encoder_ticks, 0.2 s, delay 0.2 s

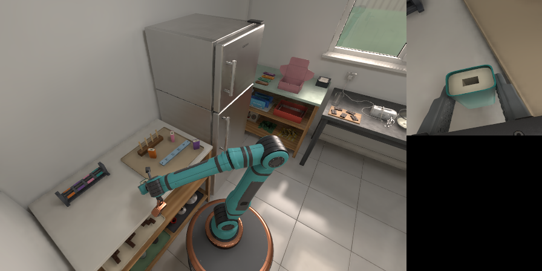R joints -60 -20 133 -50 48 -95, 402 332 888, 71 9 -70, 7 -100 -5, 49. Base. Camera -299 444 1835, 59 -44 -67, -60 -80 0
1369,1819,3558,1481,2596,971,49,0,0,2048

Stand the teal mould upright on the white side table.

1345,1836,3595,1382,2582,1035,43,0,0,2048
